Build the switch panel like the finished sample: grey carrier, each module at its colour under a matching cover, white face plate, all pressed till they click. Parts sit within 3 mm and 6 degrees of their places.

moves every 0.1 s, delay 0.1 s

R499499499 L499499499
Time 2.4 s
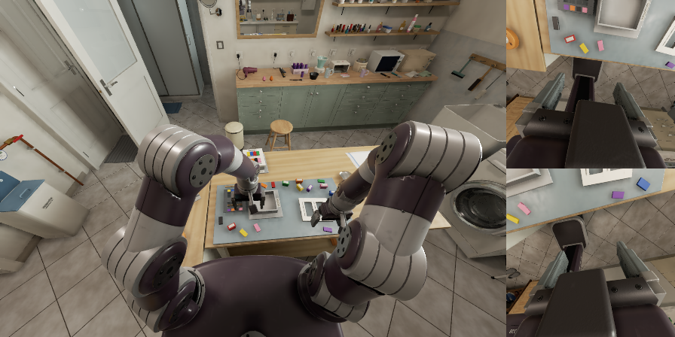C550 R572664318500600499600500504094e560543293 L495657333501600500600499503094e472545294

B502496500
B507487502
B513475504
B518463505
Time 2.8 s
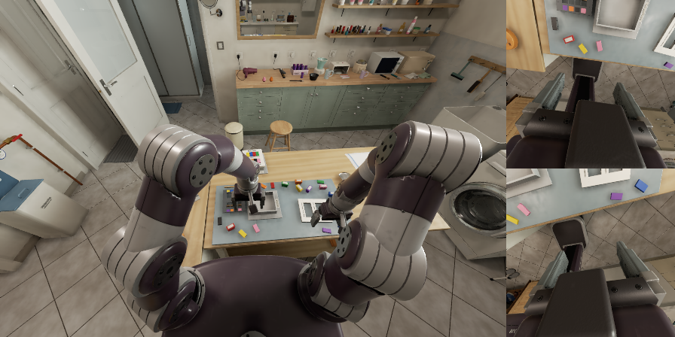C549 R573664318500600500600500504094e561543294 L495656334501600500600499503094e473545295

B522454506
B525449507
B526448507
B525450507
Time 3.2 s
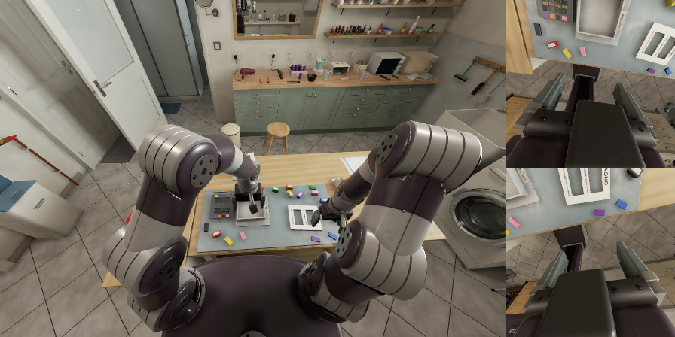C550 R571665318500600499600500504094e556543291 L494657333501600500600499503094e468545293

B522455506
B518464505
B513475503
B507487502
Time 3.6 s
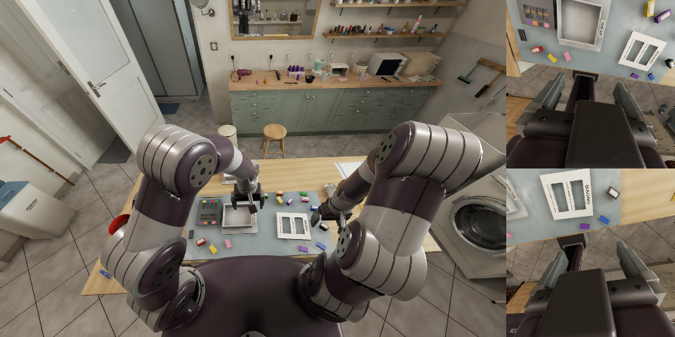C550 R571665317499600499600501504094e556543291 L493657333500600500600500503094e468545292

hold
hold
hold
hold
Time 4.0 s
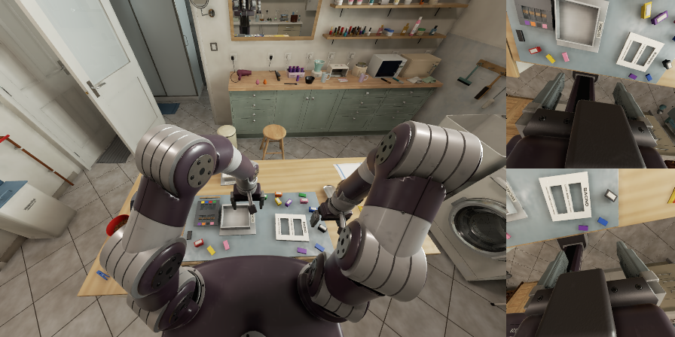C550 R571664317500600499600500504094e560543293 L494656333501600500600499503094e472545294

hold
hold
hold
hold
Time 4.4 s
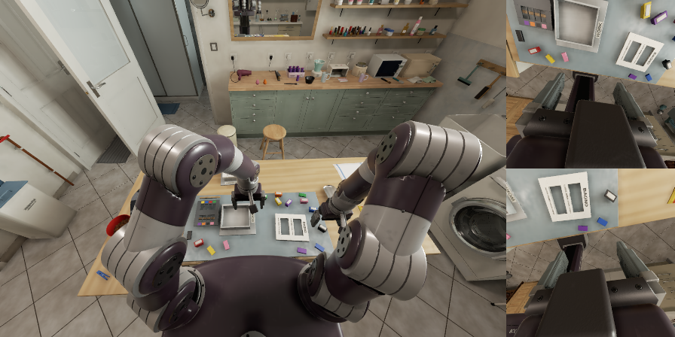C550 R571665317500600499600500504094e559543293 L494657333500600500600500503094e471545294

hold
R499501499 L499502498
R500508499e500509500 L500508499e500509500
R500516499e499517499 L500515500e499517499
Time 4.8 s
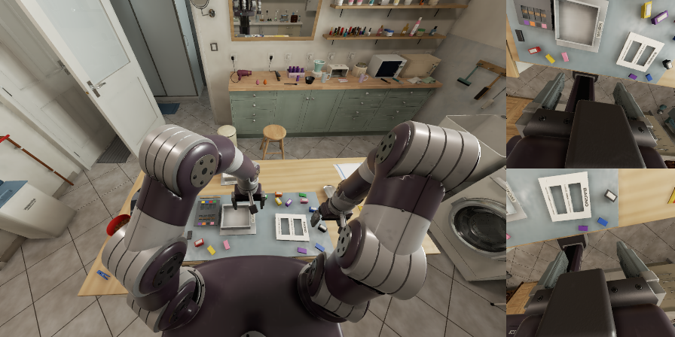C549 R572665318500600499600500504094e560543294 L495657333501600500600499503094e472545295

R499521499e500522500 L499521500e500522500
R499525499e502524504 L499525499e502523503
R499524499e502523504 L499524499e502522502
R499520499e500521501 L499521499e500521501
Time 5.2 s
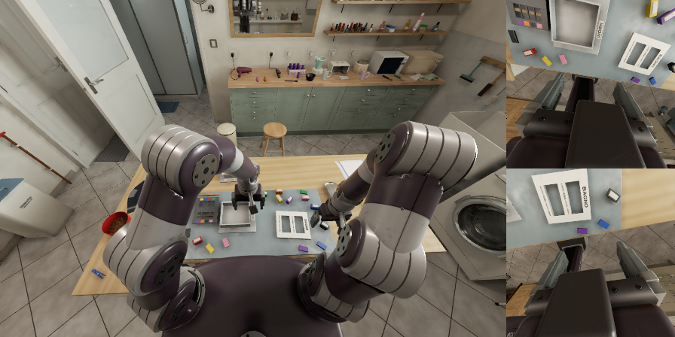C550 R572666317500600499600500504094e560543294 L495658333501600500600499503094e472545295

R499518499e499520499 L499519498e500520500
R499518499e500520499 L499519498e500520499
R499518499e500520499 L499519499e499520499
R499515499e498518496 L499515499e498518497
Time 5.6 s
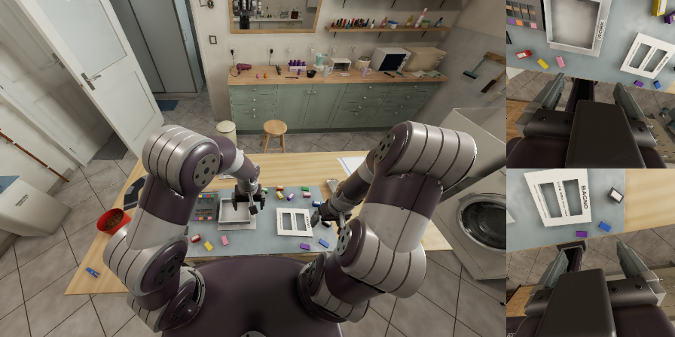C550 R572666318500600499600500504094e561543295 L495658333501600500600499503094e472545295

R499508499e497511494 L499507499e498512496
hold
hold
hold
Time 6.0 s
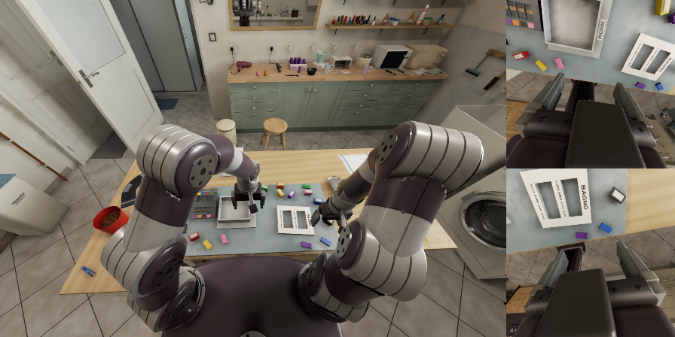C550 R572664318500600499600500504094e560543293 L495656333501600500600499503094e471545294

hold
R500500501500500500462 L498501500500500500467
R500504509 L489506502
R501509519500501500500 L478512506
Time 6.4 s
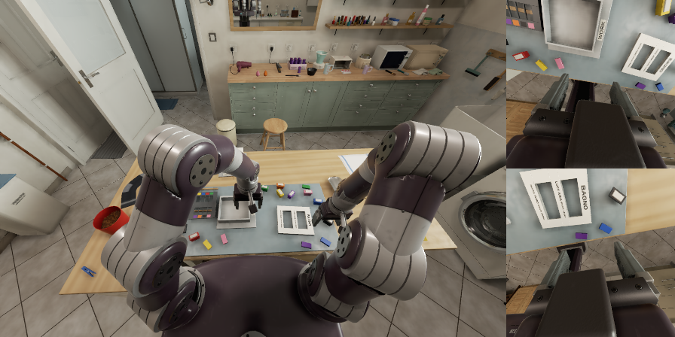C550 R572665319500600499600500504070e560543293 L494657334501600500600499503064e471545295

R503515534500502500500 L464520511
R504519547501502500500 L453526515
R504523554501503500500 L446531518
R505524557501503500500 L443532519
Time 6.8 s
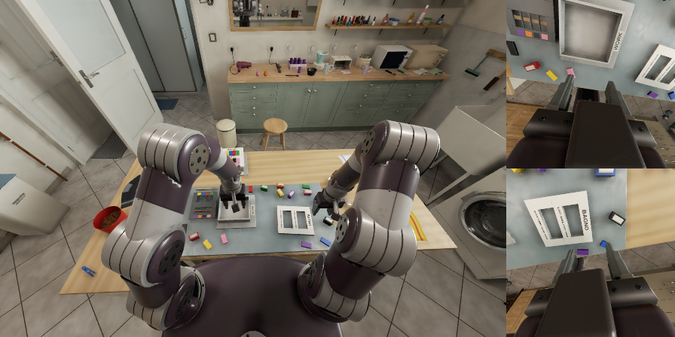C550 R574674338499600499600501500056e563554310 L474669340501600499600499504061e464551305

R505524559501503499500 L441532518501499501500
R505525558501504499500 L441532517
R506525557502503500500 L442532517
R506524556502502500500 L444532517
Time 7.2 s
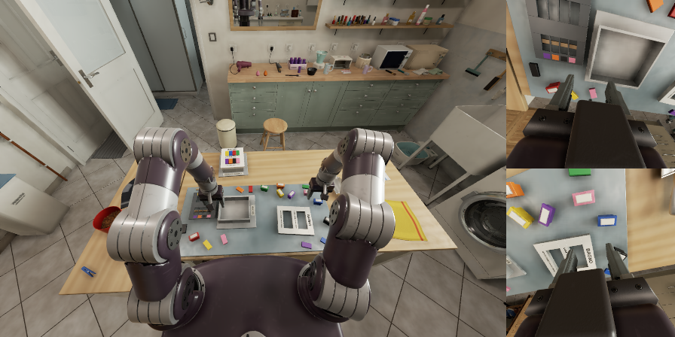C550 R577685364500600498600500495056e565572326 L449683348501600500600499504061e449563317

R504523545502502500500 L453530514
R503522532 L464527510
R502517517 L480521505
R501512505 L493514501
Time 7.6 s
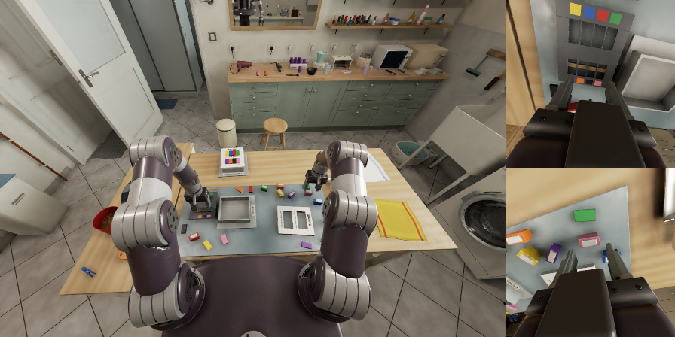C550 R579694378500600499600500493056e566585332 L434694352501600500600499505061e440572322

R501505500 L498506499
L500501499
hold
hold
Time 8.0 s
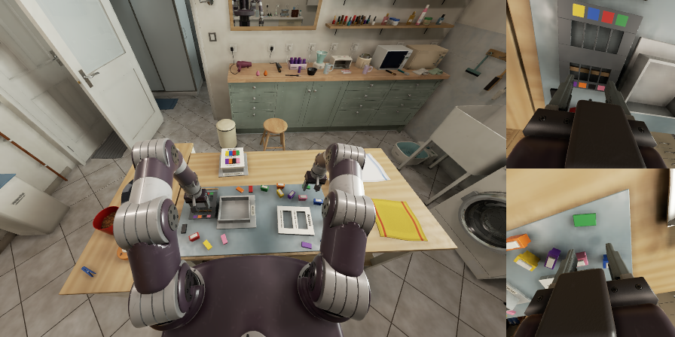C550 R579697379500600500600500493056e566588334 L433697353500600500600500504061e438575325

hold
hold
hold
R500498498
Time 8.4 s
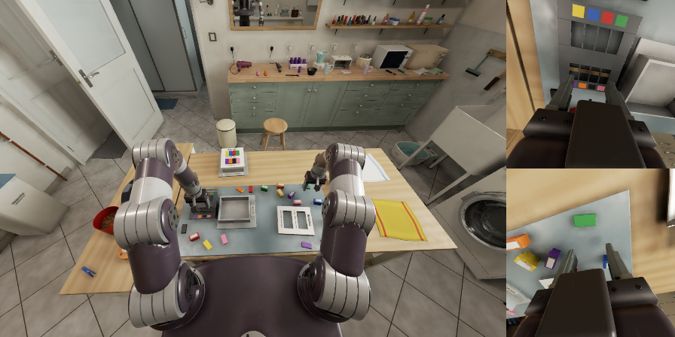C550 R579697379500600500600500494056e566588334 L433697353500600500600500504061e439575324

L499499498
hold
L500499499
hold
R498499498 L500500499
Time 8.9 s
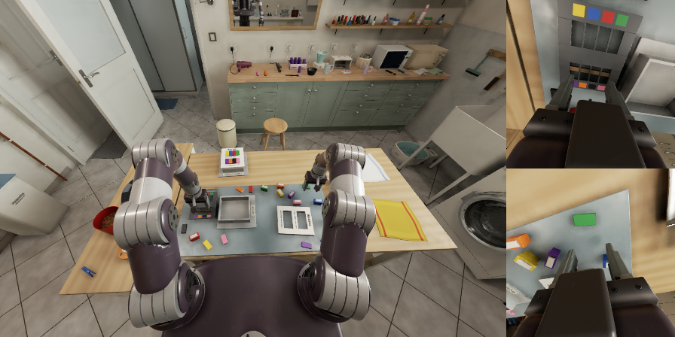C550 R579697379500600500600500494056e566588333 L433697353500600500600500504061e439575324

R492497492 L499504499
R483494484500499500500 L499510499
R472491474500497500500 L498515499500499500500
R464490467500495500500 L498518499
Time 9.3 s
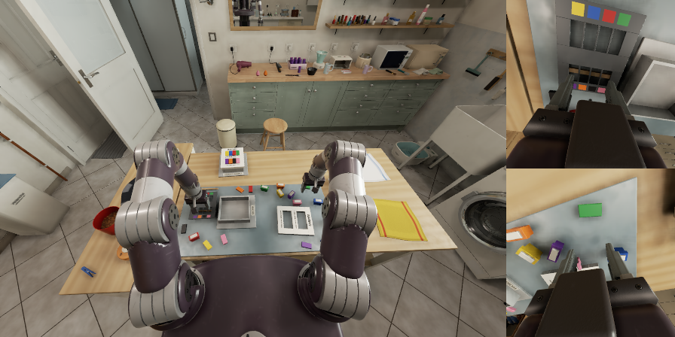C550 R573695374500600500600500495056e564584332 L433700353500600500600500505061e438577325

R465494468500496500500 L498517499
R472501474499498500500 L499513499
R484507484499499500500 L500509500
R494509494 L501505500
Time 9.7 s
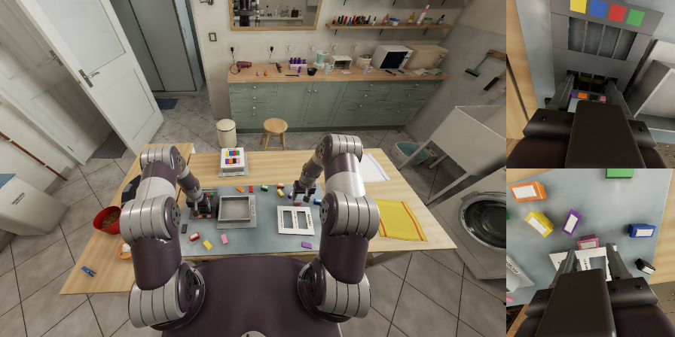C550 R560694362501600500600499500056e556576329 L432708353500600500600500505061e438584328

R499506498
hold
hold
hold
hold
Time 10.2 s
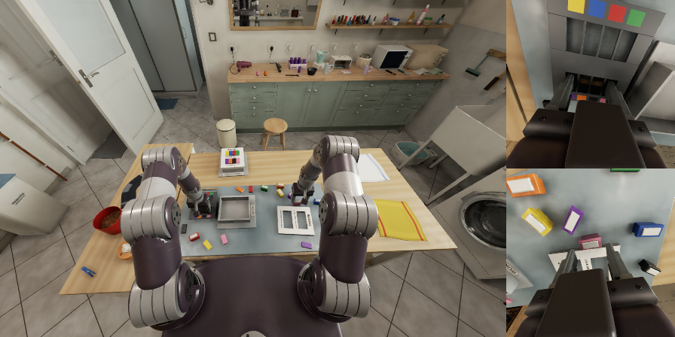C550 R559696362500600500600500500056e555577330 L432708353500600500600500505061e438585328

L500499500500500500477
hold
hold
hold
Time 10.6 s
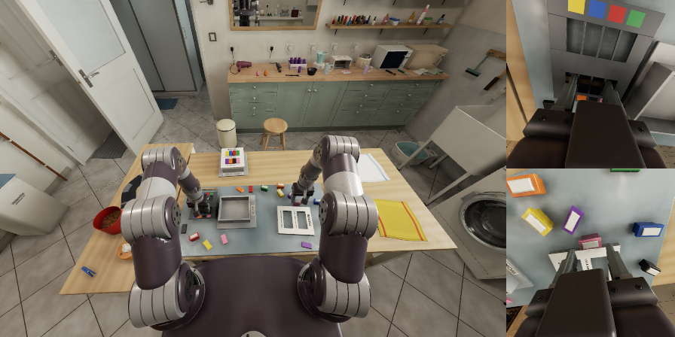C550 R559696362500600500600500500056e555577330 L432708353500600500600500505049e438585328

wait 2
L500498499
R500501499 L500489498
R500502499 L500478498500499500500
R501502499 L500463499500494500500
R501503499500499500500 L504454499500487500500
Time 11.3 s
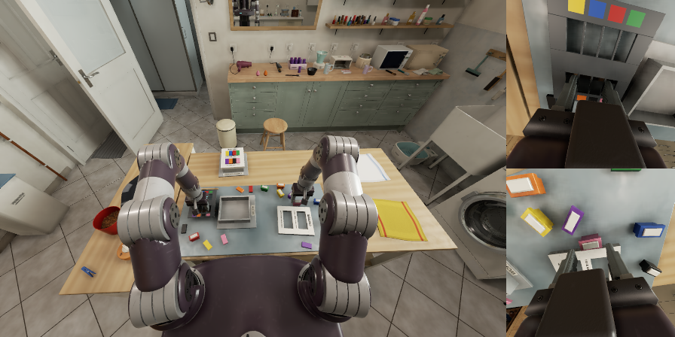C550 R559697362500600500600500500056e555578330 L432702352500600500600500507049e438581327

R500504499 L521463499500475500500
R500505500 L538478500500465500500
R501505500 L544490501500461500500
R501505500 L545497501500459499500
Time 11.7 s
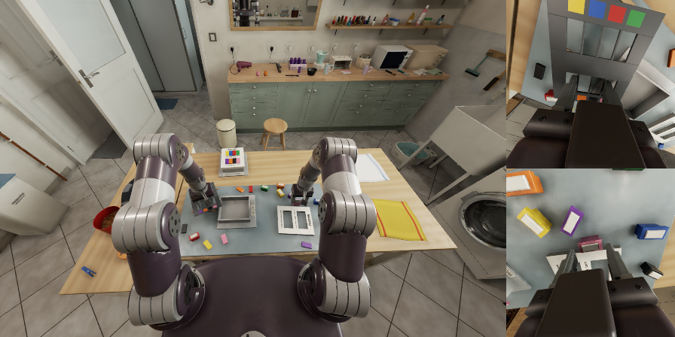C550 R560700362500600500600500501056e555580331 L443688353499600500588501547049e445568321

R500504499 L543499500500459499500
R499504498 L543499500501459499500
R499503498 L545499500501459499500
R500503499 L547499500500460499500
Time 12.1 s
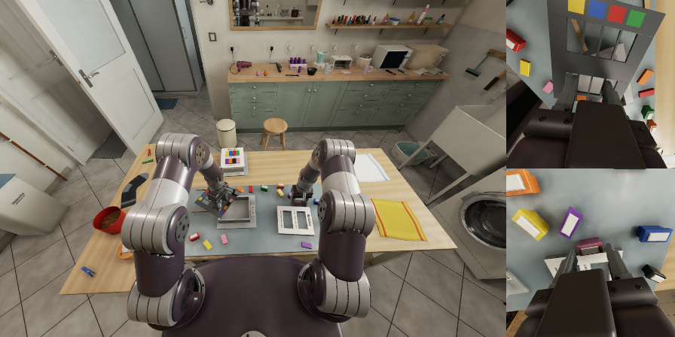C550 R559702362500600500600500501056e555581331 L462688353499600500543500590049e457568321

R500503500 L546499500500466499500
R500502500 L541501500501474499500
R500501499501499500500 L530506500501485500500
L519511500500494500500
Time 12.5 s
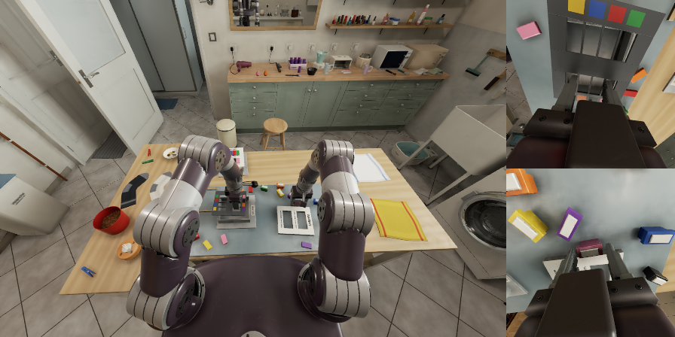C550 R559704362500600500600500502056e555583332 L482689354499600500498500600049e471571320

R499500499500500500500 L509512499
L503510499
L500506499501500499500
hold
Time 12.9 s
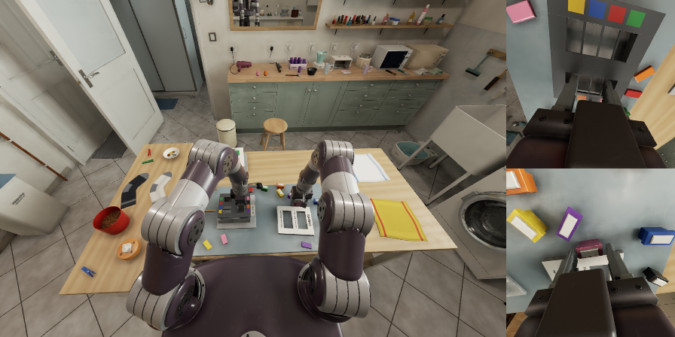C550 R559704362500600500600500502056e555583332 L484694354500600500496500600049e473575321

hold
hold
hold
R499499500500500500477 L498504500
L497510499499500501500
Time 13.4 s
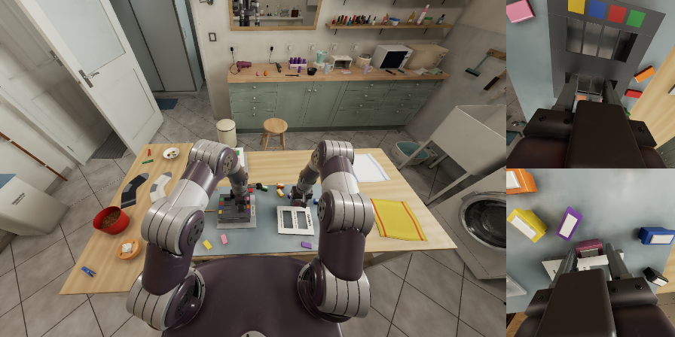C550 R559704362500600500600500502056e555583332 L484694354500600500496500600049e473575322

L498510499
L499508499
L500504499
hold
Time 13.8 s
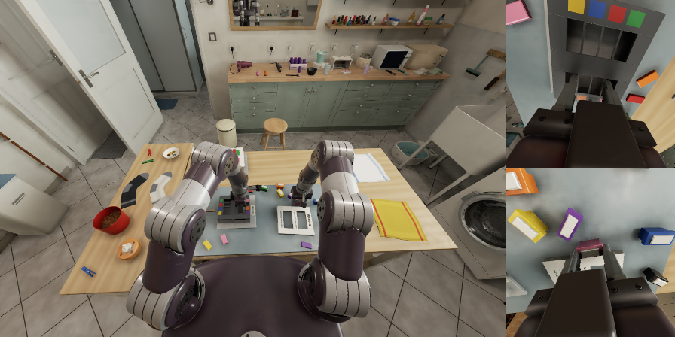C550 R559704362500600500600500502043e555583332 L484698354499600499496501600049e474578323

R500500499
hold
hold
L500499499
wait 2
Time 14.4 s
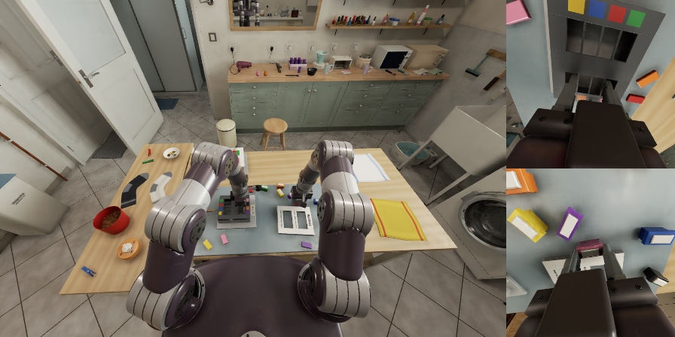C550 R559704362500600500600500502043e555583332 L484698354499600499496501600049e474578324

hold
L500499499500500500511
hold
hold
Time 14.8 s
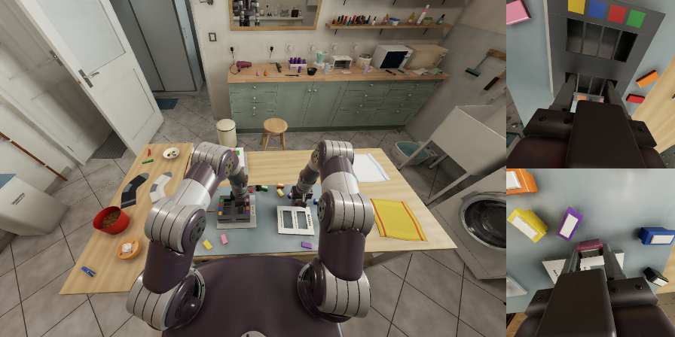C550 R559704362500600500600500502043e555583332 L484698354499600499496501600060e474578323

hold
L499498500
L499494500
L499491499
L497491498
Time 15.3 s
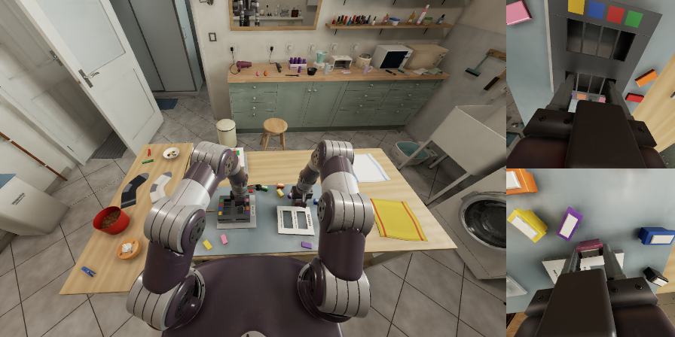C550 R559704362500600500600500502043e555583332 L483696354499600499496501600060e473576323

L491494498
L482496499
L479500499
L484504498
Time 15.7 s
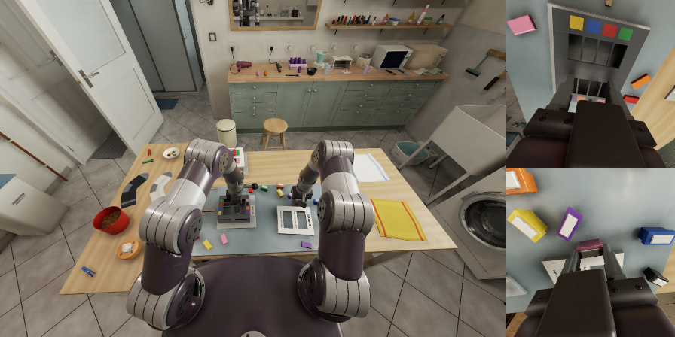C550 R559704362500600500600500502043e555583332 L478694354499600499496501600060e471575323

L490506498500500500500
L496507499
L499508500
L500509499
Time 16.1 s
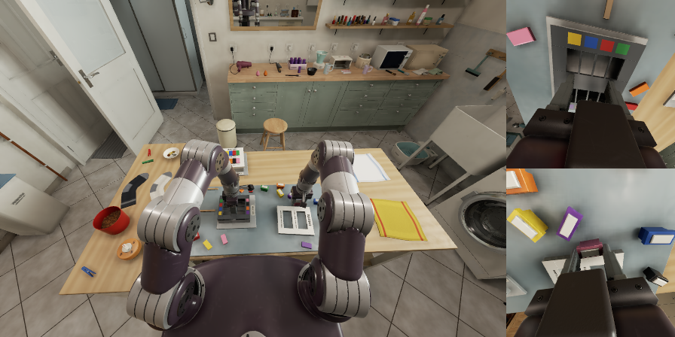C550 R559704362500600500600500502043e555583332 L475697354499600499496501600059e468576324

L500512498
L500513498
L500514498
L499513498
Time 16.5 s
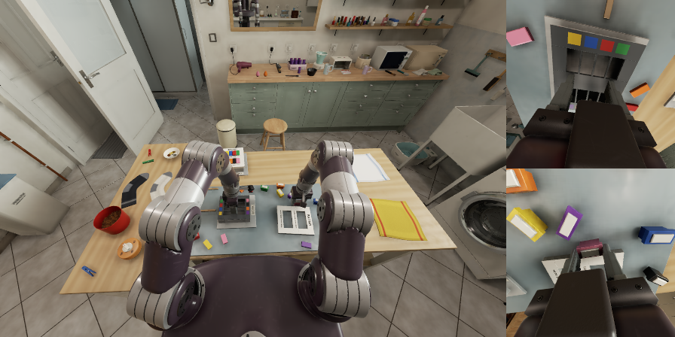C549 R559704363500600500600500502043e555584333 L475698354499600500496500600059e468577325

L500509498
L500498499
L500491499
L500490500
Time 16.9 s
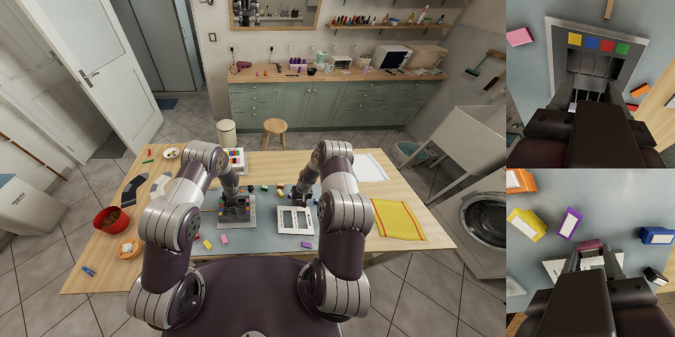C550 R559704362500600499600500502043e555583332 L475697354500600499496501600060e468577324

hold
hold
hold
R499489499 L500492499500500500496
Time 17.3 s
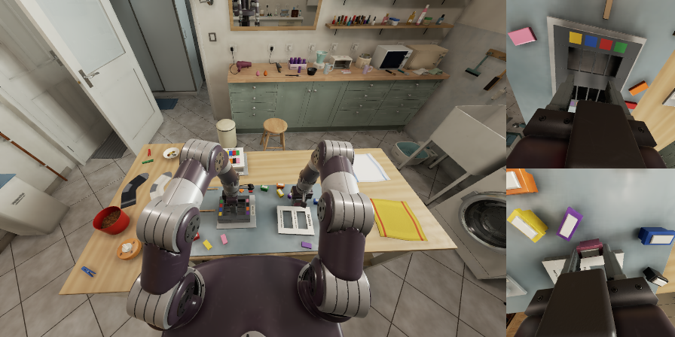C550 R559704362500600500600500502043e555583332 L475696354499600499496501600060e468575323

R497476499 L499485498500501500500
R488463499 L494480494500506500500
R475458498 L487480489500512500500
R457467498500499500500 L476489481500518500500
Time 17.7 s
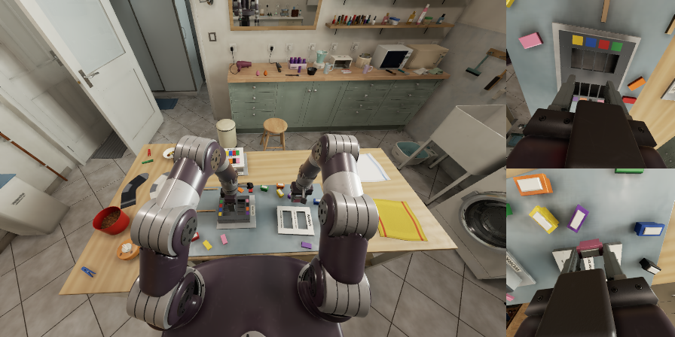C550 R556692362500600500600500501043e553575329 L473689352499600500503501600056e466571321

R442481497 L466499473500523500500
R435490497499499501500 L462504469500527499500
R433494498 L462505469499530500500
R433495497500499501500 L463504469499531500500
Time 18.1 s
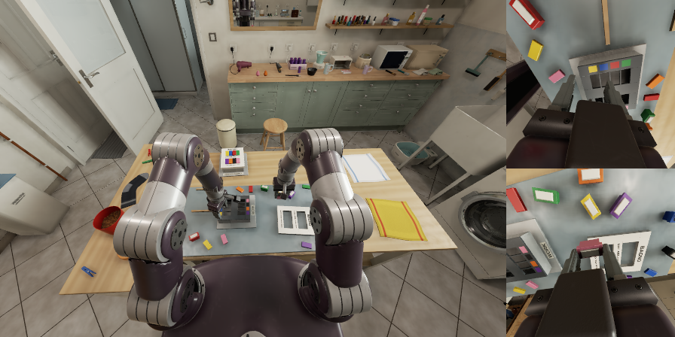C550 R532684361501600500600499503043e539568325 L459688341500600500539500592056e459565317

R434495496 L463504468500531500500
R435495496500499501500 L462505467500530500500
R435495496 L463504468500527500500
R442496497500499502500e481506495 L466504471500521500500e467501502
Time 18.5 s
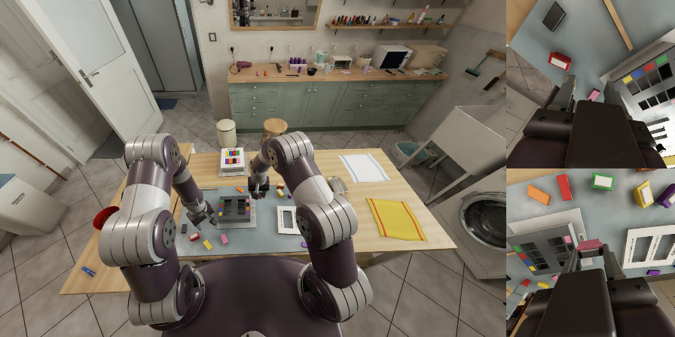C550 R503682361501600500600499504043e521569322 L442690327500600500576500565056e446564315

R452498498e475510496 L471505475500516500500
R466504499 L480509484500509500500
R479511498 L488512491
R491512499 L495510496
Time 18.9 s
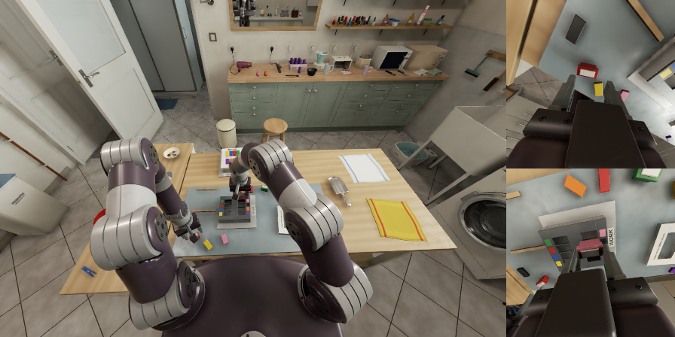C550 R485683360500600500600500505043e510574320 L432694318501600501587499548056e434566314

R498511499 L499506499
R500506499 L501503499
hold
hold
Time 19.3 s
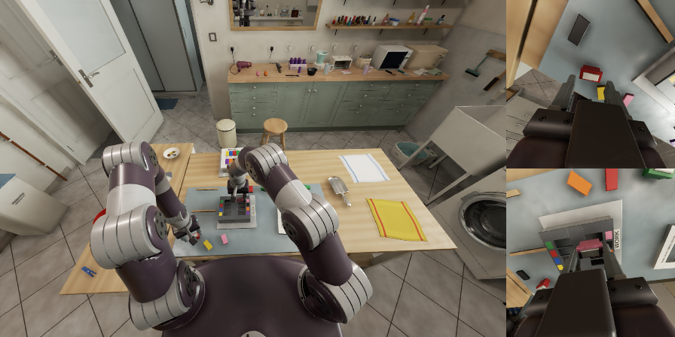C550 R483687360500600500600500504043e508578321 L431697317500600500587499549056e431569315

R501499499
hold
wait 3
R502499499 Le499499509
Le499499509
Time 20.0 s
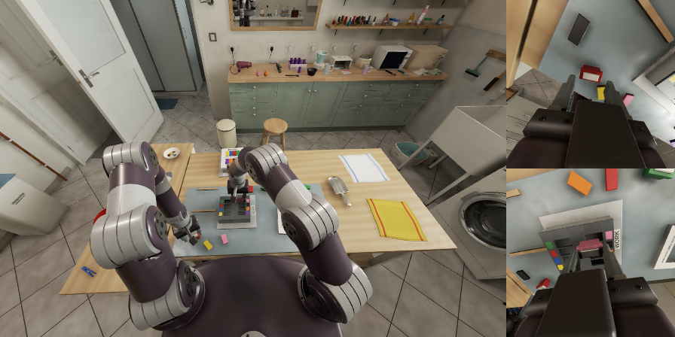C550 R483687360500600500600500505043e508578321 L431697317500600500587499549056e431570315

Re500502500 L501499500e499500507
hold
hold
R505507501 L501499499
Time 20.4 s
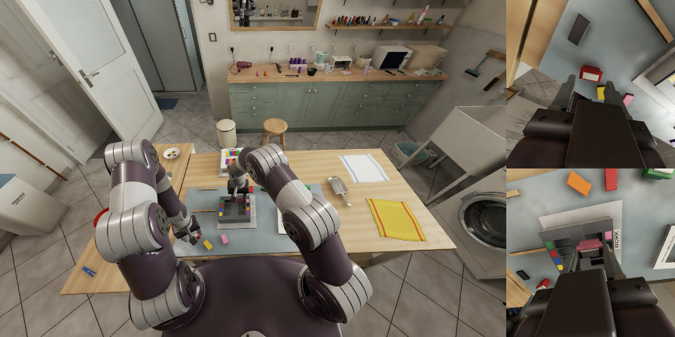C550 R483688360500600500600500505043e508578321 L431698317500600500587500549056e431570317

R508514503
R506515502
R503512500
R502506499
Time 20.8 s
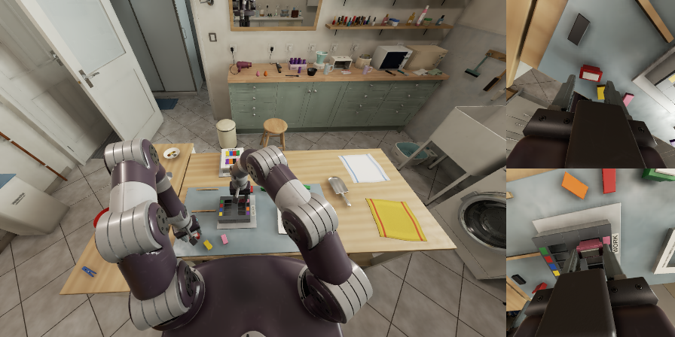C550 R485693361500600500600500505044e508582323 L431697317500600500587500549056e431570317

R501501499
hold
hold
R501505499
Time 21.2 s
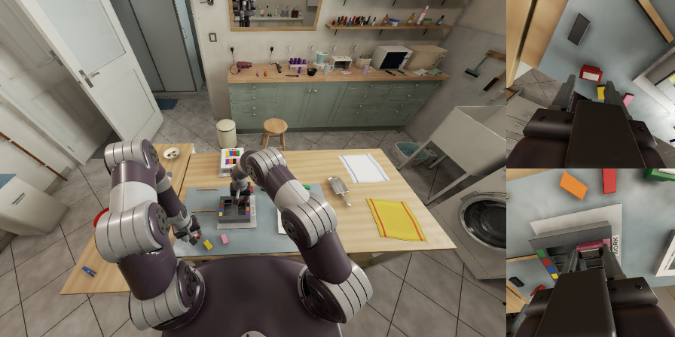C550 R485694361500600500600500505043e508583323 L431697317500600500587499549056e431570318

R501510499
R501513499
R501513498
R502517498
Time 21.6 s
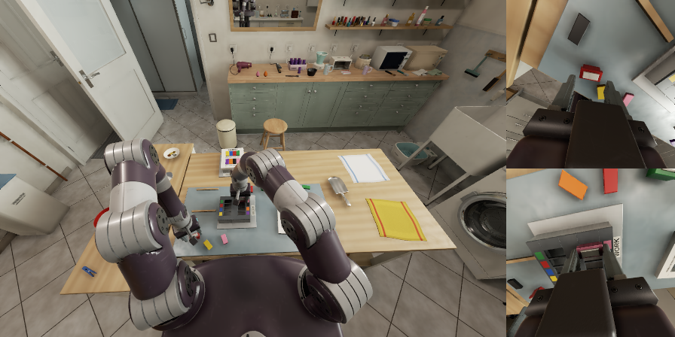C549 R485696362500600501600500504043e508585325 L431697318500600501587499549056e431570318

R502517497499500499500
R502508498
R501502499
R501500499
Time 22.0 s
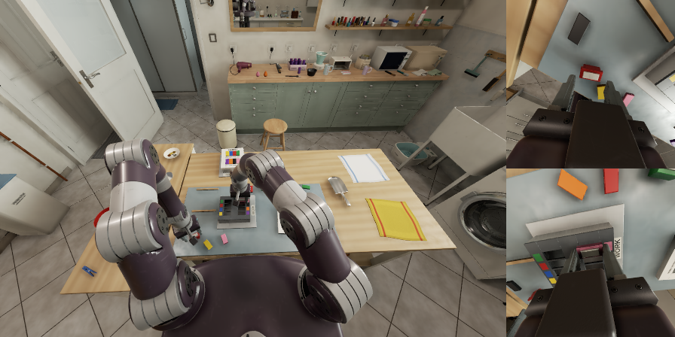C549 R485698362500600501600500504043e507586325 L431698318500600501587499549056e431570318

hold
hold
R501499499500500500500
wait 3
R501499499500500500512
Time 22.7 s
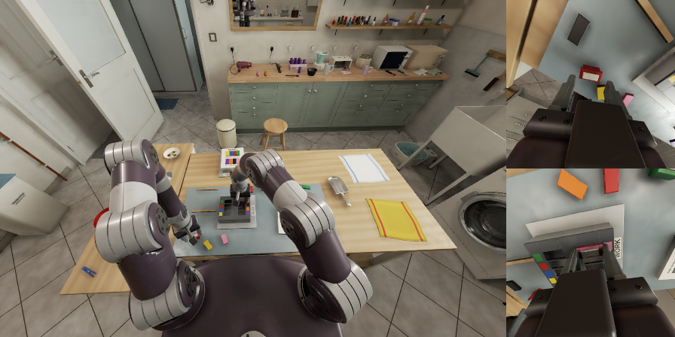C550 R485698361500600500600500505043e508586324 L431697317500600500587499549056e431570317

hold
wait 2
R501498499
R501491499 L501501499
R501482500500501500500 L501503499500501500500
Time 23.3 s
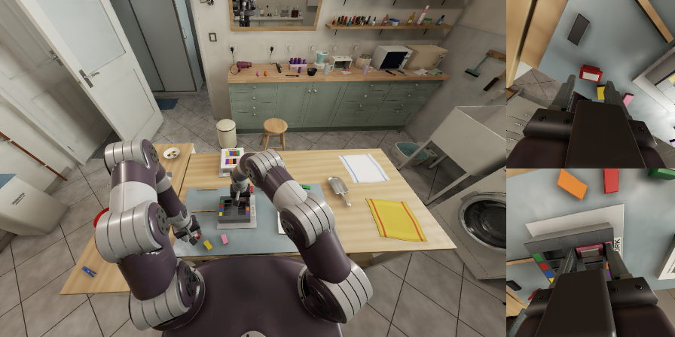C550 R485697361500600500600500505055e508586324 L431697317500600500587499549056e431570317

R509478507500504500500 L500505500500502500500
R521479517500508500500 L500507500500502500500
R534488528500511500500 L501507500
R544500536500514500500 L501507500
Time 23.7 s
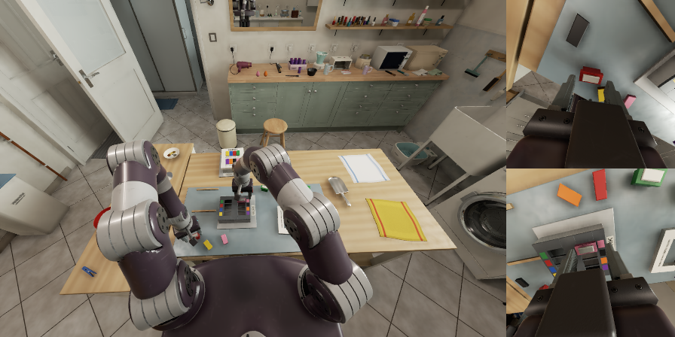C550 R491688367500600500600500496055e515580326 L431701317501600500588499547056e430573319

R547507539500514500500 L501507500
R546508539500513500500 L501506499
R539510532501509500500 L501504499
R529513522501505499500 L501503499
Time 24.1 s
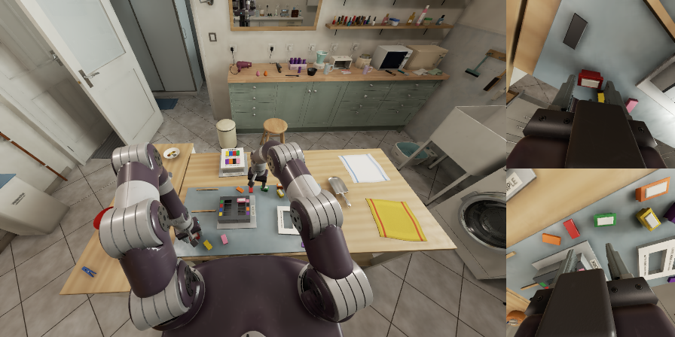C550 R511691383499600499597500476055e526589334 L430704317501600500588500547056e429576320

R517513512 L500502498
R507511504 L500502498
R501507500
R500502500
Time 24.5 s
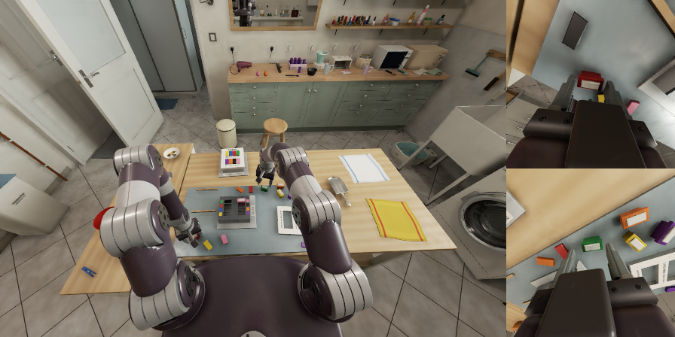C550 R517696388500600499596500473055e528594336 L430705317500600500588500547056e429577321

hold
hold
hold
R502508499500501500500 L501499500500500501477
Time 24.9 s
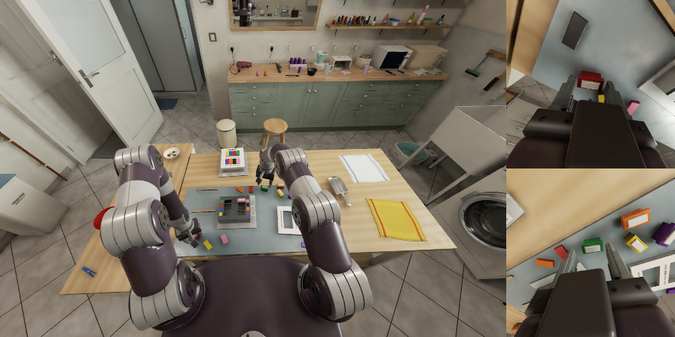C550 R517697389500600500596500473055e528595336 L430705317500600500588500547056e429577321

R504517500500502500500
R503517500
R501513499 L500499499
hold
